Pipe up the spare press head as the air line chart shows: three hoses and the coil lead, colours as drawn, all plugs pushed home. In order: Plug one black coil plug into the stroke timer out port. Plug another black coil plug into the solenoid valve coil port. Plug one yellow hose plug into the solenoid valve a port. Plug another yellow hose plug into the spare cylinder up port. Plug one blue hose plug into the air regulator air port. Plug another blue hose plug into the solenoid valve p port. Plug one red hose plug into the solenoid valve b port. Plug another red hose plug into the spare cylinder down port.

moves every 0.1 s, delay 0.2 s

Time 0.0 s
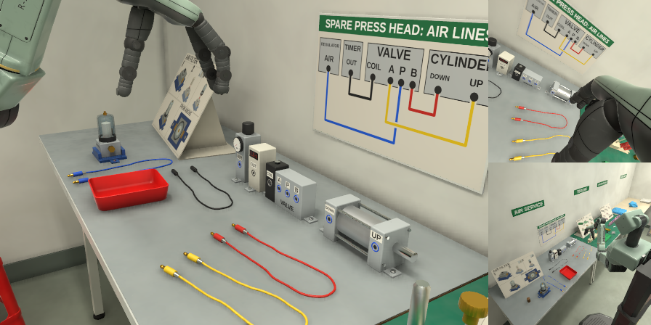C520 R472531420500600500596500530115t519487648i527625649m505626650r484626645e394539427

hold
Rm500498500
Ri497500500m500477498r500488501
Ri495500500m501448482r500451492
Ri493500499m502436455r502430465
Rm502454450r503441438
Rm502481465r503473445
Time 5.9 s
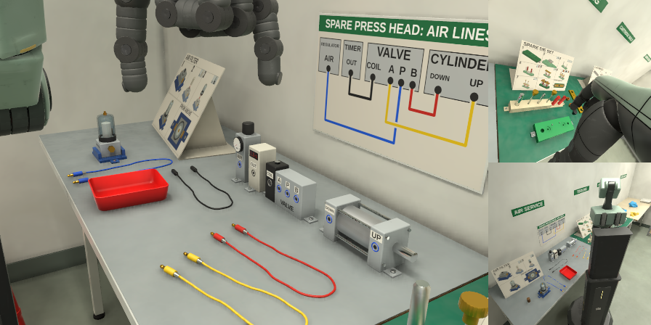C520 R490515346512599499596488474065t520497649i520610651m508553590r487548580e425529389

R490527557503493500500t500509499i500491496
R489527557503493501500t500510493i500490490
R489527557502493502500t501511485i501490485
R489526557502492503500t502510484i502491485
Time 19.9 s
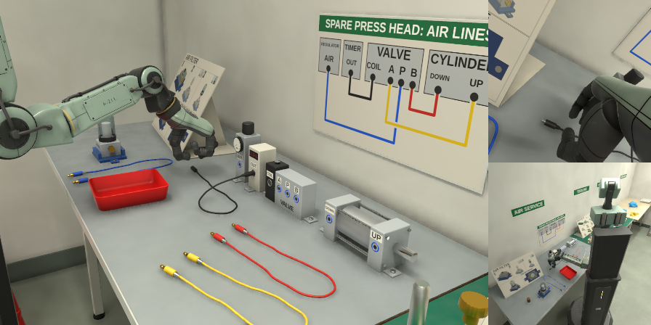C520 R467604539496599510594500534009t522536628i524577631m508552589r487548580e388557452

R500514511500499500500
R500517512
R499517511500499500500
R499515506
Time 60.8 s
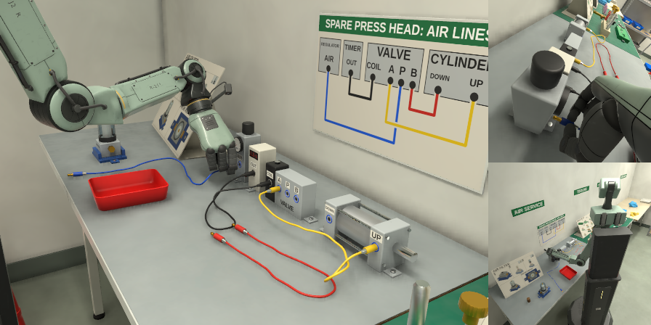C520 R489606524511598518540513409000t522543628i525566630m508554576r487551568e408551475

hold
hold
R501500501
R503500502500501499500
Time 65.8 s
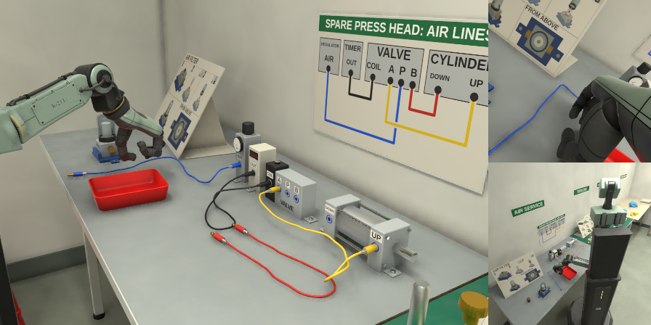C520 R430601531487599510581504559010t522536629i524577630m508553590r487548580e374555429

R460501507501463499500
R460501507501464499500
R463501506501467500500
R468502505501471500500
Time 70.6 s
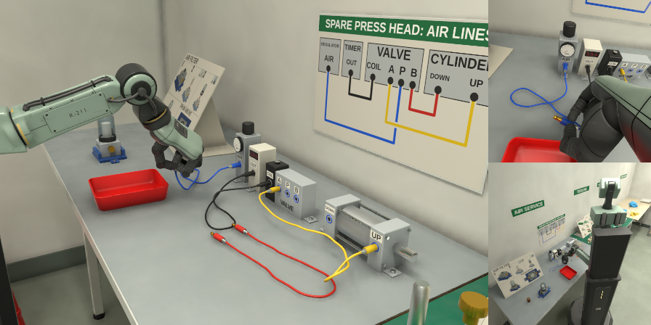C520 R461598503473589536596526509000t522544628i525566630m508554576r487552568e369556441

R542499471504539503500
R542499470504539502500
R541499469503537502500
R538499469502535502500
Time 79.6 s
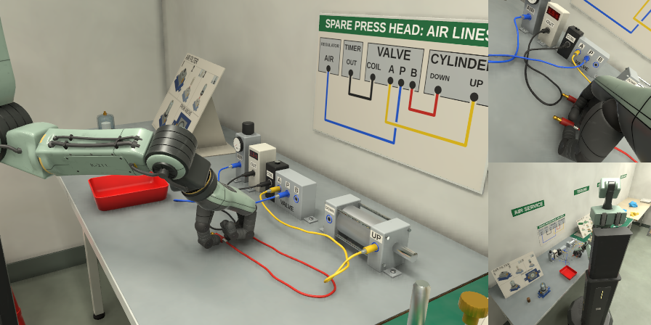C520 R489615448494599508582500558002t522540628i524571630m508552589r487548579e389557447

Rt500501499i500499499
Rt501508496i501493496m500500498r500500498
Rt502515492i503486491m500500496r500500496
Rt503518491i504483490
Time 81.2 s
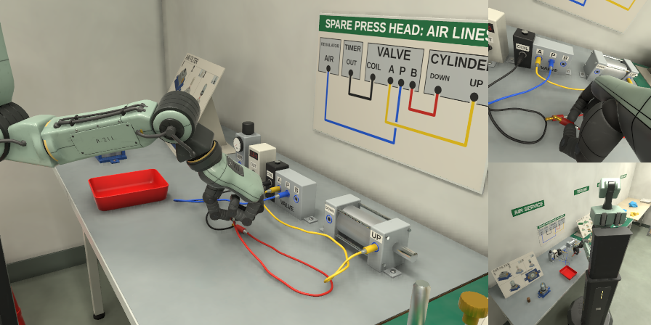C520 R495605453487597521599513504000t522544628i525566630m508553576r487550568e388558448

R509494508507530504500
R509494508507530503500
R509494508507530502500
R509494508508530502500
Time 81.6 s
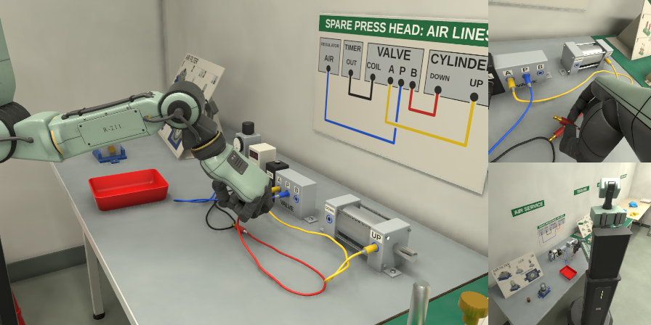C520 R499602456493593535590521462000t522544628i525566630m508554575r487551567e389557448

R509494508508530501500
R509495508507528500500
R507496507507525500500
R507497507506521499500
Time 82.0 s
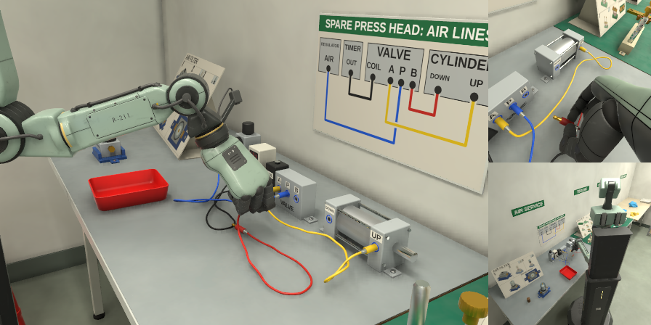C520 R504599460510588546563530429000t522544628i525566630m508554575r487551567e391557449

R507499506504516499500
R506501504502510500500
R503501502501504500500
hold
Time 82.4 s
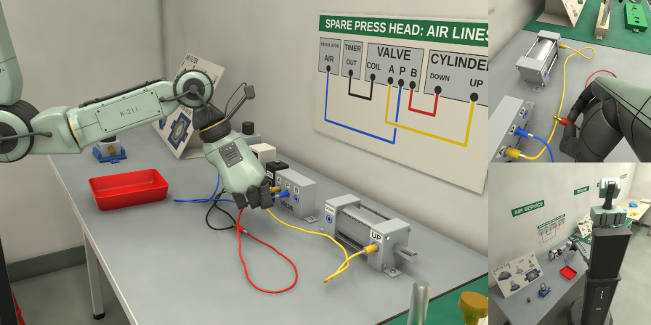C520 R508598463526584547538536415000t522544628i525566630m508554575r487551567e394557450

hold
hold
R508505504497496508500
R517511509493493516500
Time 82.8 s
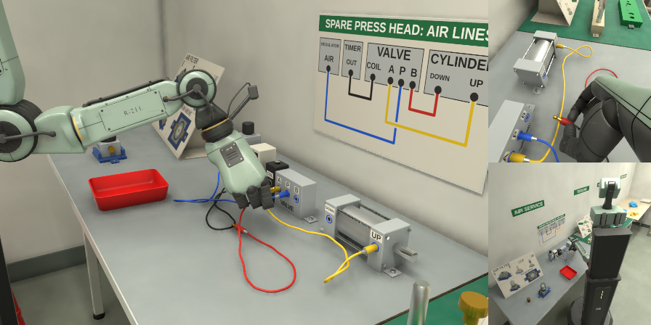C520 R509598464528584547535537414000t522544628i525566630m508554575r487551567e395557450

R522513512492492519500
R522513512492491519500
R519508510494493513500
R515503508497496507500
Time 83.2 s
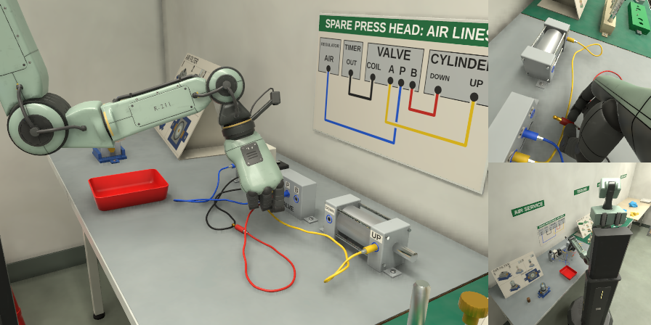C520 R513603467507590542535537414000t522544628i525566630m508554575r487551567e411554453

R510501507499499503500
R509500506
hold
hold
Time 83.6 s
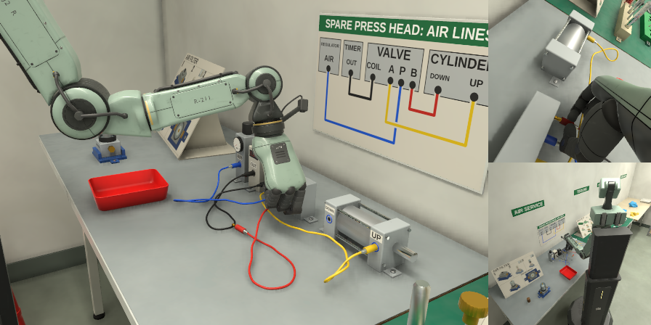C520 R520605471492593537536537414000t522544628i525566630m508554575r487551567e426549457

hold
R504499502499501500500
R507499504499502501500
R508499506500503501500
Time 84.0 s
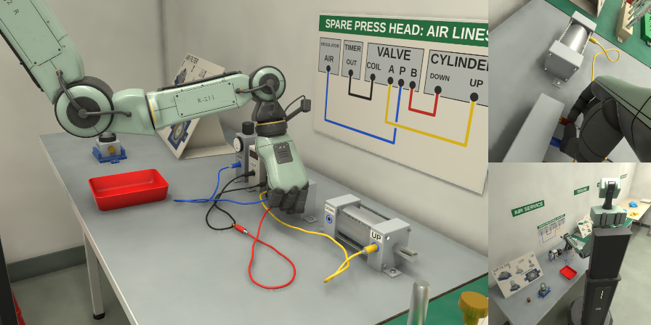C520 R521605471492593537535537414000t522544628i525566630m508554575r487551567e427548457

R509499506499504501500
R510498507499503501500
R511498508500503500500
R513497509500503500500
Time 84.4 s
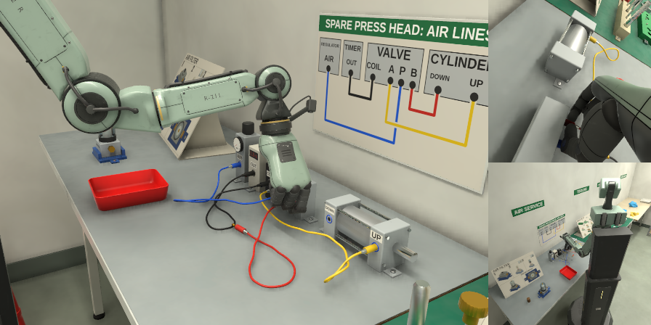C520 R523606472492593536530537412000t520544627i525567630m508554575r487551567e430546459

R513498509499503501500
R511498508
hold
hold
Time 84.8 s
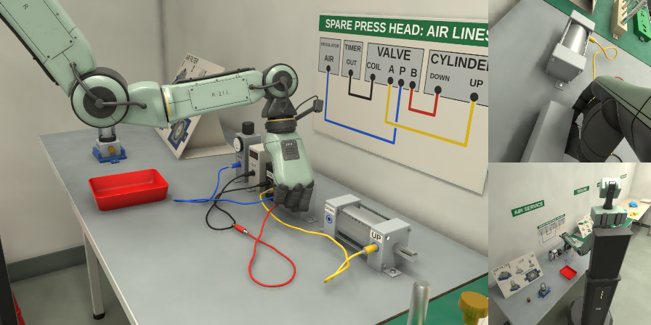C520 R525605473492593536525536410000t517545627i525567630m508554575r487551567e434544460

R502499502
R496501497500500500500t507512494i503486492
R496501497t502504498i501495498
Rt498500500i500501500
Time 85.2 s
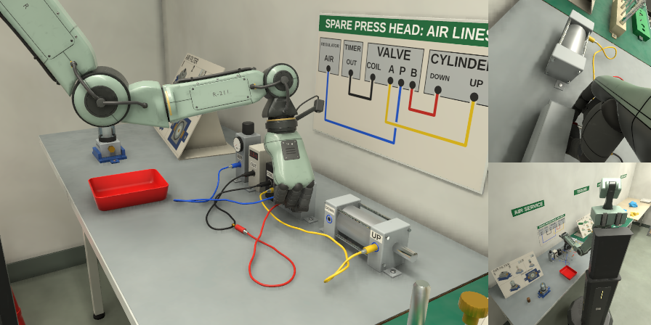C520 R525605473492593536525536410000t517545627i525567630m508554575r487551567e434544460

hold
Rt499500500i500501500
Rt500499500i500501500
Rt499497499i499503500
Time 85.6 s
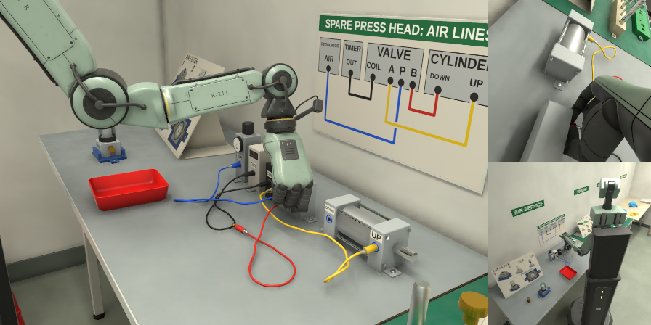C520 R524605473492593536525536410000t517543627i525568631m508554575r487551567e433545460

Rt501493500i498508500m500499504r500499504
Rt504491501i499509500m500498508r500497507
Rt505495502i499505500m500499510r500498509
Rt504500501i500501500m500499508r500499507
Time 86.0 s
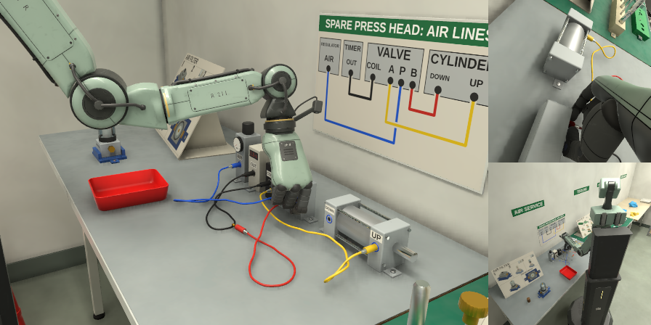C520 R523606473492593535524536410004t516540627i524572631m508554576r487551568e433545460

Rm500500506r500500505
Rt501501500
Rr500500502
hold
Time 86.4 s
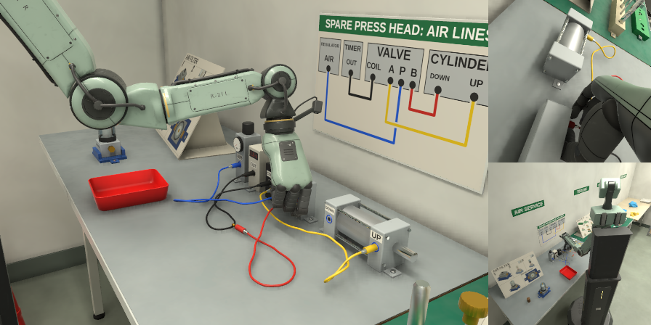C520 R524606473492593535524536410009t521536628i523577631m508552587r487549578e433545460

R499498499m500500501
R496491494500498500500
R493484488499494500500
R490486486497484498500
R488493487496474497500
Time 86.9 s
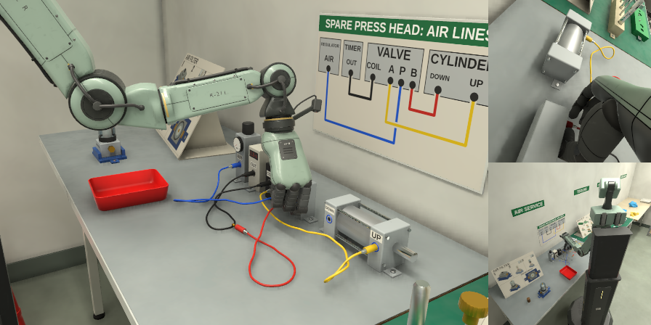C520 R523604472492593535526536410009t522536629i524577631m508552589r487549580e432545459

R486499489496468496500
R486501490496465494500
R486502490496465493500
R486502490497465493500
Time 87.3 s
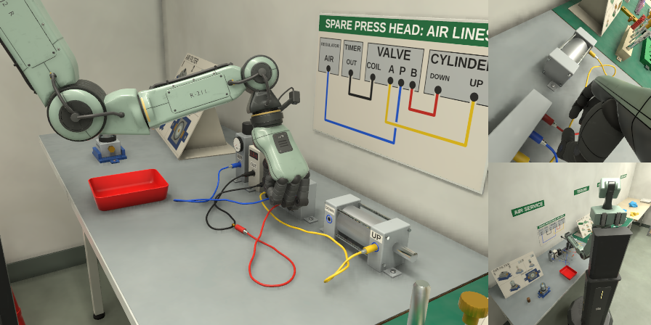C520 R517600466485595526557530423009t522536629i524577631m508552590r487549580e422550456

R486502490499466493500
R487502490500468493500
R488502491500470494500
R488502492501471494500
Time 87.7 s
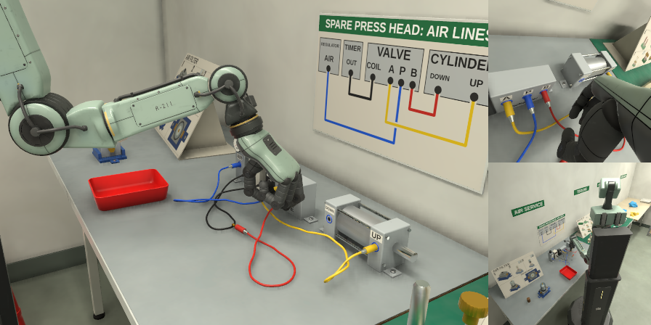C520 R511601461484598513591519463009t522536629i524577631m508552590r487549580e407555451

R488502492502471494500
R488502492502472495500
R489501492503472495500
R490502493503474496500
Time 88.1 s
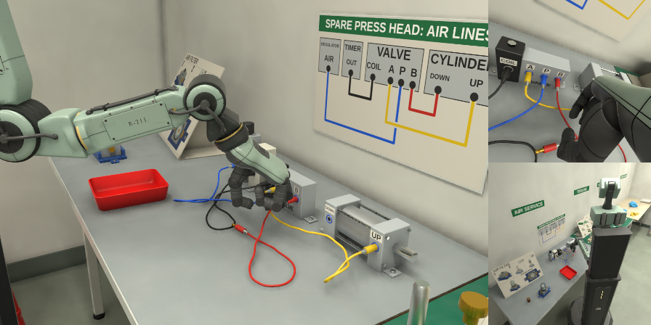C520 R506602457489599508599510508009t522536629i524577631m508552590r487549580e398557448

R491503493503477496500
R493506495503482498500
R495507497502488499500
R498505498501494500500
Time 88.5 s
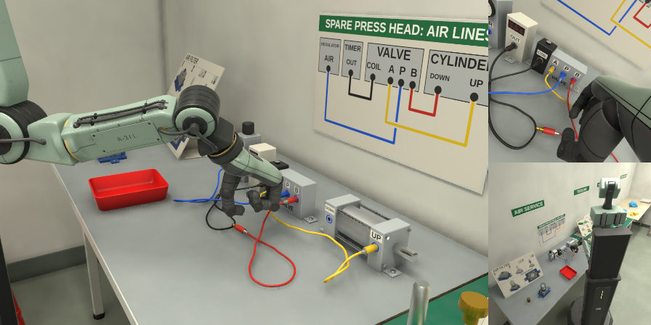C520 R502603454494599508589502546009t522536629i524577631m508552590r487549580e397557446

hold
R500500500
hold
R499502502
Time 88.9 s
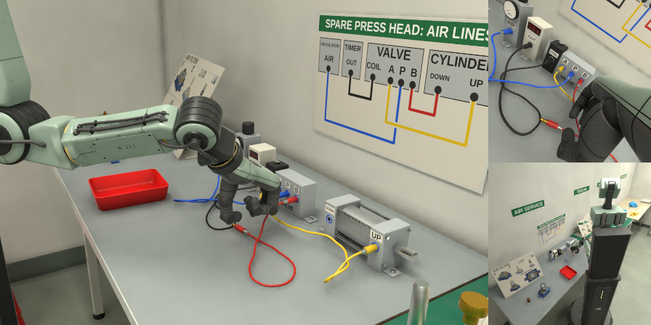C520 R501605453494599509583500556009t522536629i524577631m508552590r487549580e398557445

R498511508
R497520513
R498522511
R498519505t500501500i500498500
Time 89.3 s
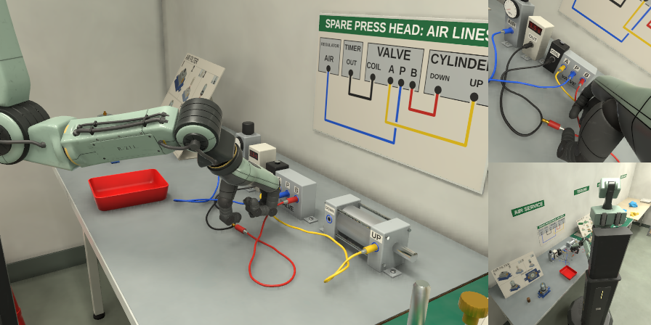C520 R500607454493599509583500556009t522536629i524577631m508552590r487549580e398557446

R499512501500500499500t500504500i500495500
R500505500
R500502500i501495500
R500502500t500502500i501495500
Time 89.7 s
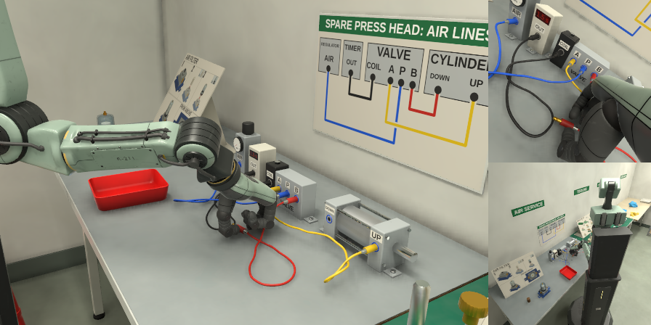C520 R500615457494599509583500556007t522537629i524575631m508552590r487549580e396557446

Ri501495500
R500502500t500502500i500495500
Rt500499500i500499500
Rt501508497i501492496m500500498r500500498
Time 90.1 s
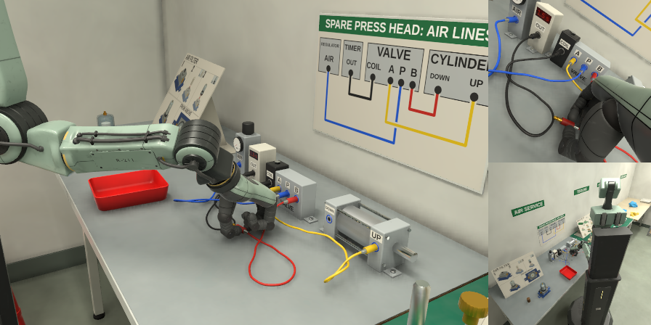C520 R500615457494599509583500556001t522541629i525569631m508552590r487549580e396557446

Rt502516492i503485491m500499496r500500496
Rt503520489i504482488
Ri504482489m500500496r500500496
Rt503519490m500500496r500500497
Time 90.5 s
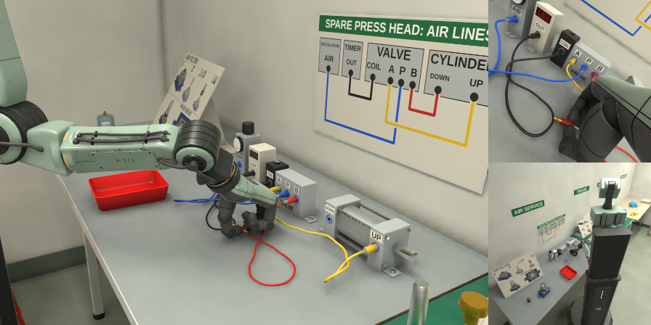C520 R500615457494599509583500556000t522542628i525566630m508552588r487549578e396557446

R500499500m500500496r500500497
R501488499500503501500m500500496r500501497
R503477497501508501500
R508478492502519503500t503520490m500500496r500501497
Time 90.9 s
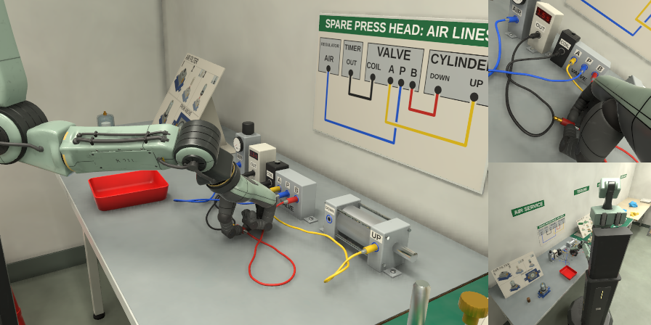C520 R500615457494599509583500556000t522543628i525566630m508552582r487549573e396557446

R512485488504530504500
R514490487506534504500m500501497r500501497
R514492487506534504500
R513493487506533502500
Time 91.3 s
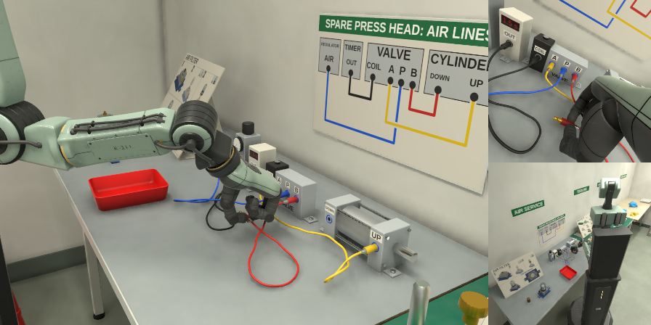C520 R503607454493599515595502530000t522543628i525566630m508552578r487550570e395557447

R512494488506532501500i504481488m500502499r500501499
R512494488505532501500
R512493489505531500500
R512494489506531499500
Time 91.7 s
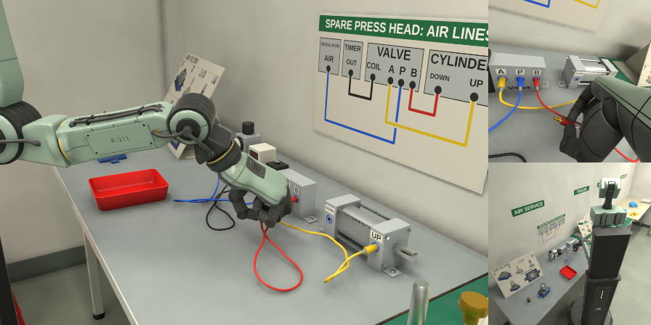C520 R509604449500596527598506480000t522543628i525566631m508553576r487551568e394557447

R511494489505531498500
R511494490505530498500
R511494491505529498500
R511495491504527497500
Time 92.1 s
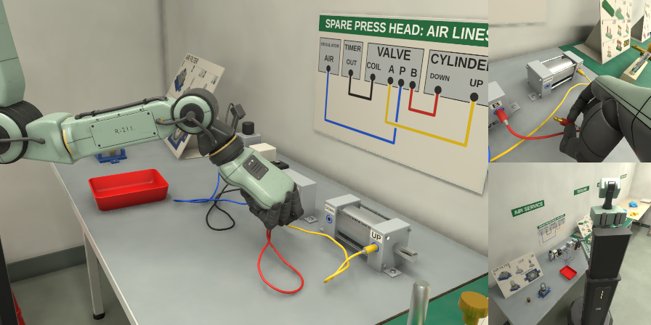C520 R515600444515593532578509438000t522543628i525566631m508554576r487552567e394557448

R511496493503524497500
R509500496503519498500
R507501498501512498500
hold
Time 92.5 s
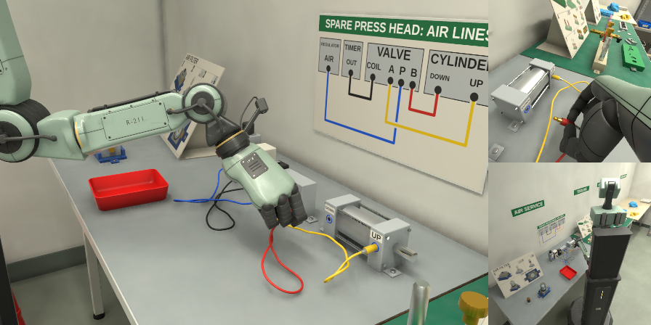C520 R520598440532590529547511413000t522543628i525566631m508554576r487552567e399557448

hold
hold
R500500500
hold
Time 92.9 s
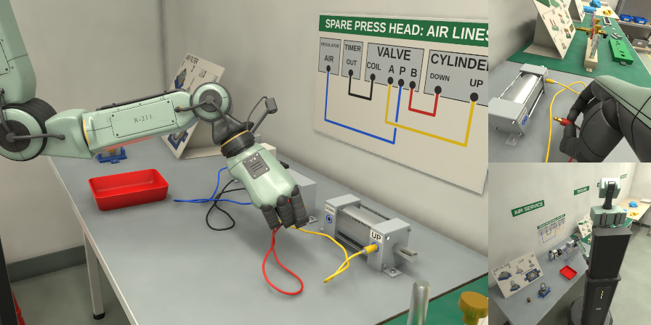C520 R522598440536589526538511408000t522543628i525566631m508554576r487552567e401556449

R505503502499500505500
R512509507496500512500
R519512510493500517500
R521513512492499519500
R520510512494499517500
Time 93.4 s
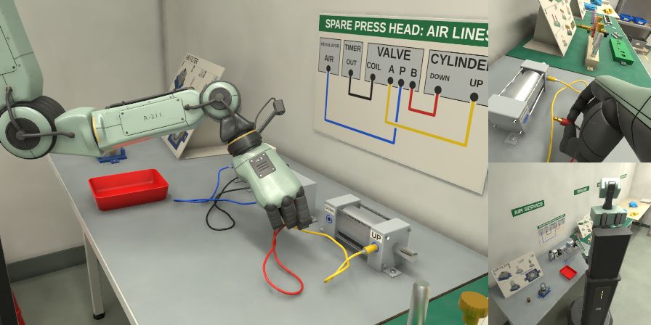C520 R524600441529593524537512408000t522543628i525566631m508554576r487552567e407555450

R517506510496500511500
R514502508498500506500
R511500506
R507499504
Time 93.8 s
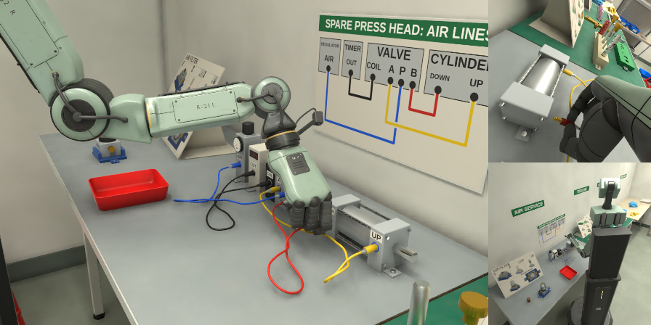C520 R532606445506599515534512407000t522543628i525566631m508554576r487552567e428548454

R503500502
R501500501
hold
hold
